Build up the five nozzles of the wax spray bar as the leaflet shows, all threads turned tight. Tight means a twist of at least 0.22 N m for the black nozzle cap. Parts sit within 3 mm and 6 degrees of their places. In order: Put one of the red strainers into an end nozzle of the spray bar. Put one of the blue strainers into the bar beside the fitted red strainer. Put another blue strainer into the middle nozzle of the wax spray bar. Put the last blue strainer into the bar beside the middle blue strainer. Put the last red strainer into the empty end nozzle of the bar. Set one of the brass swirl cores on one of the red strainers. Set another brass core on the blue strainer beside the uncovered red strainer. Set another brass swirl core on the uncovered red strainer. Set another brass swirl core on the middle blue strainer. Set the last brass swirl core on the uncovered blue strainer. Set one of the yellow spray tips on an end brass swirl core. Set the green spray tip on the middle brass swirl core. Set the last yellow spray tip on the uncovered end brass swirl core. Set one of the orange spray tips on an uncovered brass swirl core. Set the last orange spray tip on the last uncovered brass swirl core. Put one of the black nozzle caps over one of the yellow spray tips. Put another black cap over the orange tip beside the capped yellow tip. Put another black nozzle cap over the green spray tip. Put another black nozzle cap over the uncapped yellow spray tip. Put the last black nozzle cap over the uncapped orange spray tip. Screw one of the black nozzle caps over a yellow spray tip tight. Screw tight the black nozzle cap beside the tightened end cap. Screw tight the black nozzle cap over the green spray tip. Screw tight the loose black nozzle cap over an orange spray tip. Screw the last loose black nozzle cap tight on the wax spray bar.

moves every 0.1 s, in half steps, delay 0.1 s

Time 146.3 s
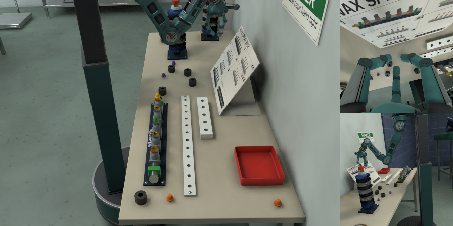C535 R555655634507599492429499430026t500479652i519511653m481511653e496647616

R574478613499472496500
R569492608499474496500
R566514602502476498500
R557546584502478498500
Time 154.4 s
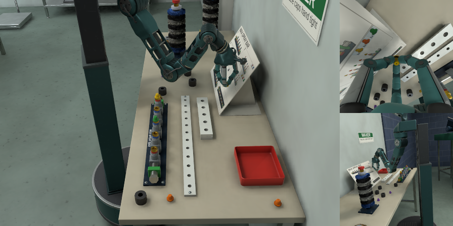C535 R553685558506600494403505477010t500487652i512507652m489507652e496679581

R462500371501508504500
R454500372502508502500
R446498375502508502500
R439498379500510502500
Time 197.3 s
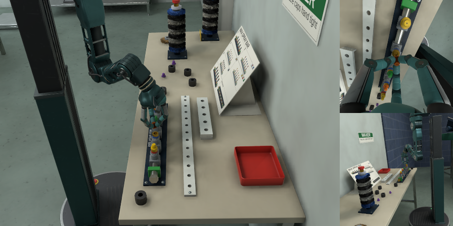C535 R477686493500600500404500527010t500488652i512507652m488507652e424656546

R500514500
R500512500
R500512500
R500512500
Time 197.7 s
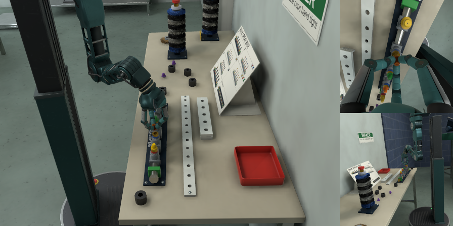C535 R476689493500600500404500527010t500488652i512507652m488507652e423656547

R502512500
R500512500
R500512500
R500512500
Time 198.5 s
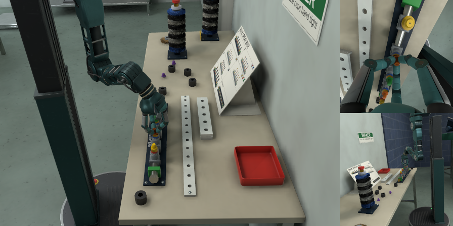C535 R477694493500600500404500527010t500488652i512507652m488507652e422656548

hold
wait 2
Rt500508496i486493491m514493492
hold
hold
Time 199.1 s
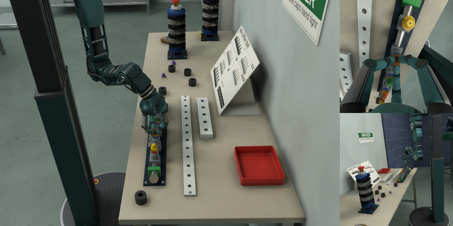C535 R477694493500600500404500527010t500488652i512507652m488507652e422656548

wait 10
Ri485493492m514493492
Ri485493492m514493492
Ri485493492m514493492
Ri485493491m514493492
Ri485493491m514493492
Ri485493491m514493492
Ri485493491m514493492
Ri485493491m514493492
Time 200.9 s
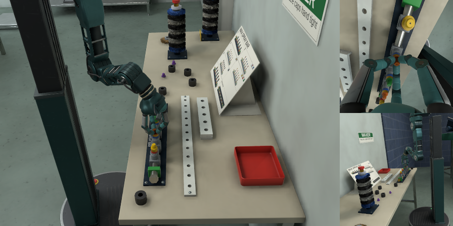C535 R477694493500600500404500527010t500488652i512507652m488507652e422656548

Ri485493491
Ri485493491
Ri485493491
Ri485493491
Ri485493491
Ri485493491
Ri485493491
Ri485493491
Ri485493491
Ri485493491
Ri485493491m514493491
Ri485493491m514493491
Ri485493491
Rt500507497i487494493m512494493
R500500500500496500500t500503499i495498498m505497498
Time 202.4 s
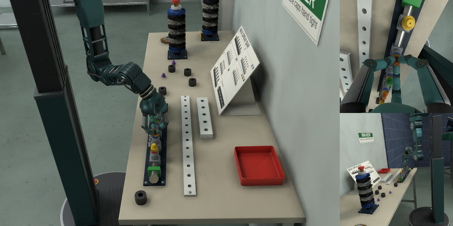C535 R477694493500600500404500527010t500488652i512507652m488507652e422656548

R500500500500492500500t500499500i501500500m499500500
hold
Rt500498500i502501500m498501500
Rt500498500i502501500m498501500
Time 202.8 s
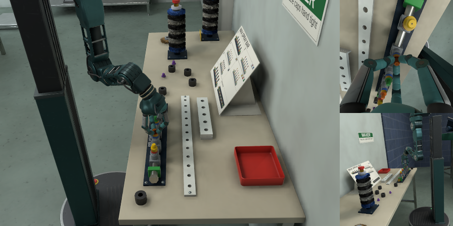C535 R477694493500600500403500523013t500487652i513507653m486508652e423656548

Rt500495500i504502500m496502500
R500488500t500489500i508505500m491505500
R500474502t500485500i512507500m487507500
R501458516500496500500t500487500i511506500
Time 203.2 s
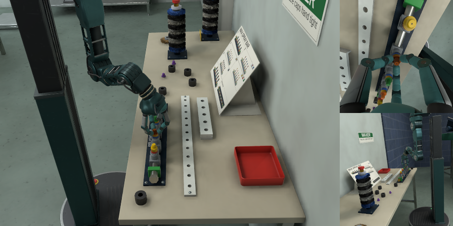C535 R477693493500600500403500523023t500481652i517510652m482510652e423656548

R502452538500492500500
R503460575500484500500
R504474607500474500500
R505490627502464500500
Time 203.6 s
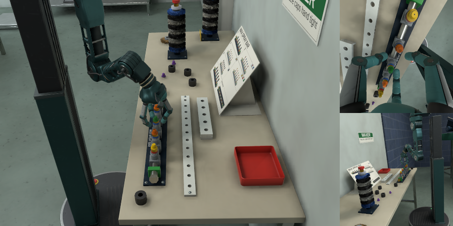C535 R477685500500600499402500518047t500468652i527516652m472516652e421656549

R505500635502458500500
R505506635502452500500
R507508635502448500500
R507508635502444500500
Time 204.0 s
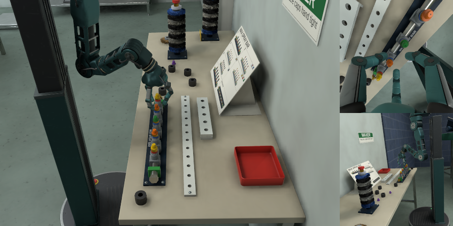C535 R478684527500600499401500489048t500468652i528516652m472516652e409654555

R507508635502442500500
R507508637502444500500
R507508637502446500500
R507508637502450500500
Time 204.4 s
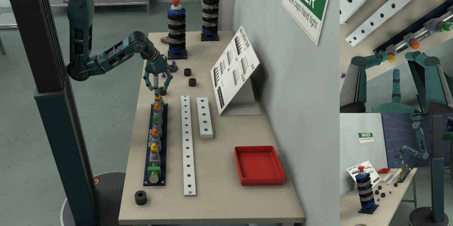C535 R479685554500600499412499452048t500468652i528516652m472516652e403654546

R509510636504454501500
R509516636504460501500
R509524634502466500500
R506544621502476500500
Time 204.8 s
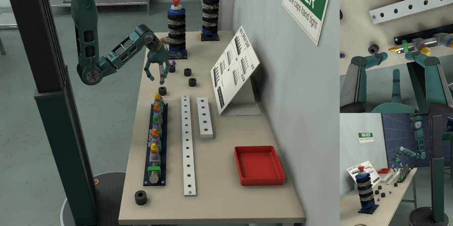C535 R481687582500600499432499426048t500468652i528516652m472516652e415656542

R505564599502482500500
R503574566
R502572536
R502556514
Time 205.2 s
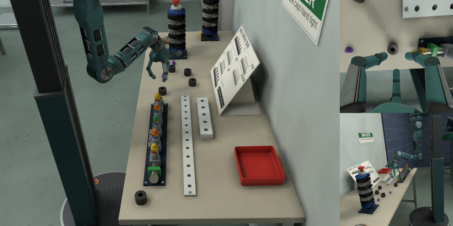C535 R482699602500600499443499418048t500468652i528516652m472516652e423656546

R503538504
R502520500
hold
hold
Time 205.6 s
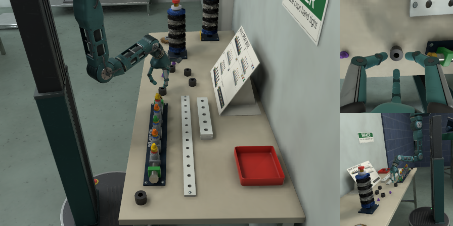C535 R482707604500600499443500418048t500468652i528516652m472516652e423656546

hold
R500512500
R502528500
R502540500
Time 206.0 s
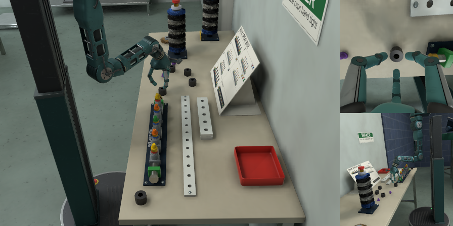C535 R482709604500600500443500418048t500468652i528516652m472516652e423656545

R502540500
R502532500
R502522500
hold
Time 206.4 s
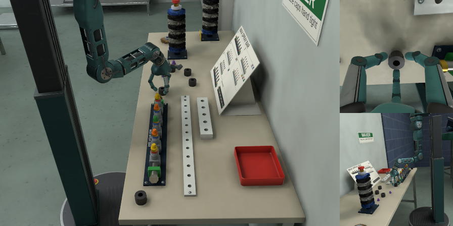C535 R483716604500600500443500418048t500468652i528516652m472516652e423656545

hold
hold
Rt500505500i496497500m504498500
hold
Rt500505500i496497500m504498500
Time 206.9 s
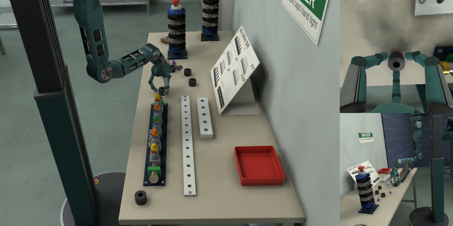C535 R483717604500600500443500418046t500469652i527516652m472516652e423656545

Rt500505500i496497500m504498500
Rt500504500i496497500m504498500
Rt500505500i495497500m504498500
Rt500502499i496498498m504498498
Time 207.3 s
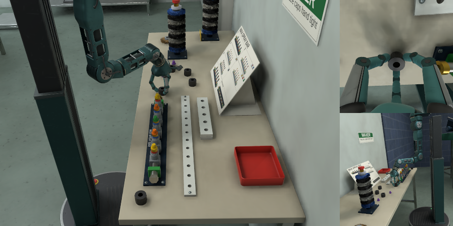C535 R483717604501600500443500418035t500475653i522513653m477513653e423656545

Rt500506497i491495495m509495496
Rt500510495i486492493m514492493
Rt500511496
R500492500t500510496
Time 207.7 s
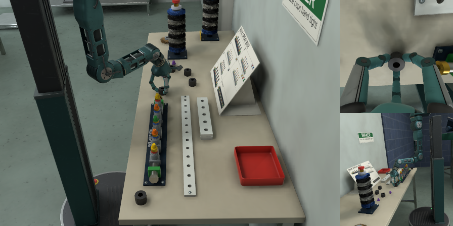C535 R483717604500600500443500418033t500476652i521512652m478513652e423656545

R500478498500498500500
R497456484500496500500
R495432460500494500500
R494418432500490500500
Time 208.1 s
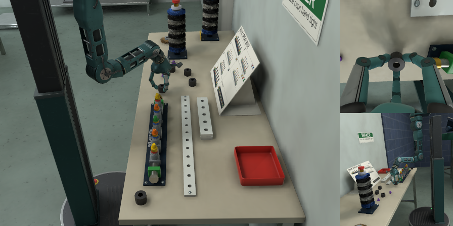C535 R482711602501600500444500417033t500476652i521512652m478513652e422656545

R493416410500488500500
R490420396500486502500
R489424388498486502500
R491430390498486500500
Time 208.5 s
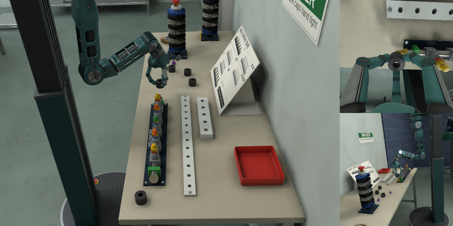C535 R481694583501600501452501412033t500476652i521512652m478513652e415656542

R492438394498486500500
R492454406498488500500
R494472420498490502500
R496498442498492502500
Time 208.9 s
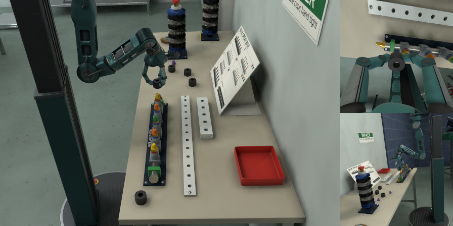C535 R479682563501600501460501409033t500476652i521512652m478513652e412655546

R499528468
R498544488
R500538498
R500522500
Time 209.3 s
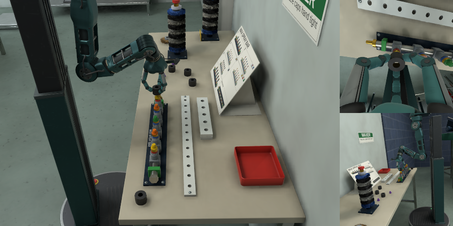C535 R478688557500600501462501407033t500476652i521512652m478513652e411655548

hold
hold
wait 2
R500500500
hold
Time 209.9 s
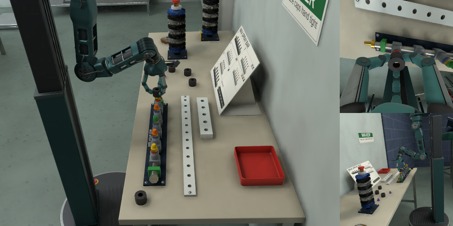C535 R478690557500600500462500407033t500476652i521512652m478513652e410655548

hold
R502502500
R504506499
R504510499
R502512500
R500512500
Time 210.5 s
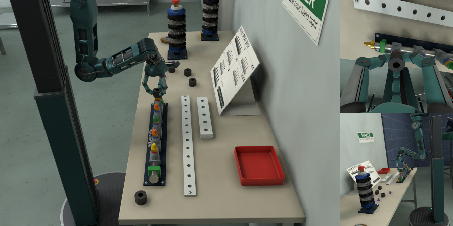C535 R479691557500600500462500407033t500476652i521512652m478513652e410655548

R500512500
R500512500
R500512500
R500512500
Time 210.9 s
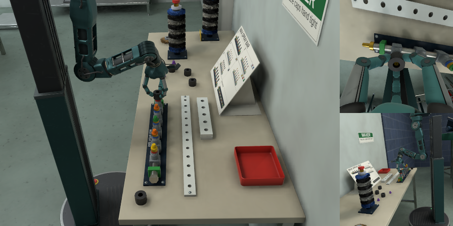C535 R479693557500600500462500407033t500476652i521512652m478513652e409655548

R500512500
R500512500
R500512500
R500508500
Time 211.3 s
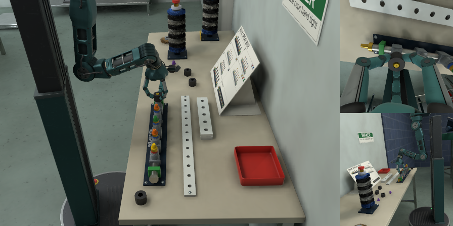C535 R479696557500600500462500407033t500476652i521512652m478513652e409655548

hold
R502502500
hold
hold
R502502500500516500500
